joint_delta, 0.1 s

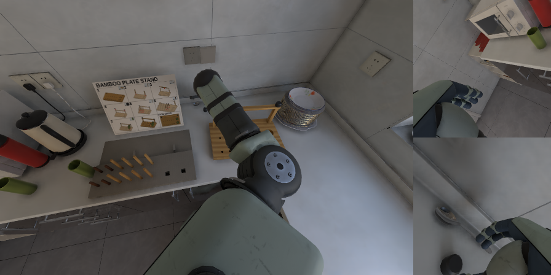R joints 100 20 -31 61 -8 -6 36, 569 -562 866, -1 1 -100, 64 -76 -1, 47, tips 13 9 104, 20 69 105, 5 69 105, -8 34 55. L joints 157 -8 -58 121 -31 -10 6, 411 455 1155, 0 0 -100, -82 -58 -1, 81, tips 13 10 103, 18 -89 104, 3 -89 105, -11 -90 102. Torso joints 780. Base. Head -48 56. Camera 103 -54 1501, 37 -41 -84, -74 -67 0

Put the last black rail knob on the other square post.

R488501504493503508502500t500501500i500500500m500499500r500500500 B500500500 E501500
